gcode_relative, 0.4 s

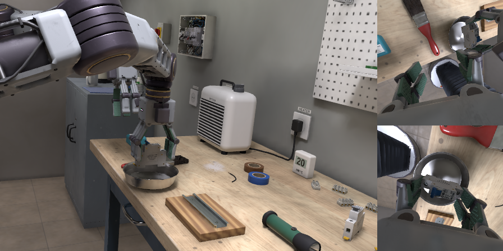R 608 37 90, -1 0 -100, 100 0 -1, 81. L 583 208 168, 0 -32 -95, -1 -95 32, 79. Camera 230 -880 402, 45 86 -22, 89 -44 9

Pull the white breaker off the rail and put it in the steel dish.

T1 G91 G1 X-1.4 Y1.2 Z-29.6 A0.0 B0.0 C0.0 S72.0
